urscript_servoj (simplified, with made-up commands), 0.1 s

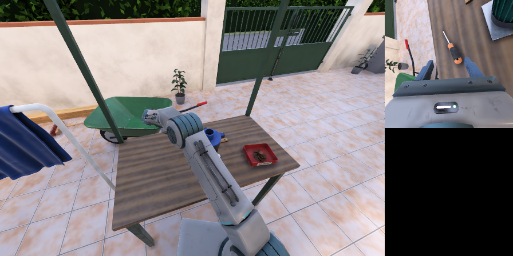R joints -39 58 6 62 -53 68 -31, 659 345 140, 50 -47 -73, -87 -28 -41, 78. Torso joints 472. Base. Head 7 42. Camera 6 161 750, 73 9 -67, 12 -99 0
servoj([-0.6887, 1.0190, 0.1088, 1.0893, -0.9335, 1.1787, -0.5490])
rq_move(74)
set_torso([0.472])
set_base([0.000, 0.000, 0.0000])
set_head([0.1189, 0.7379])

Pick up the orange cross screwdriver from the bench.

servoj([-0.6996, 1.1572, 0.1066, 0.9545, -1.0023, 1.2654, -0.8927])
set_base([0.000, 0.000, -0.0005])
set_head([0.1164, 0.7382])
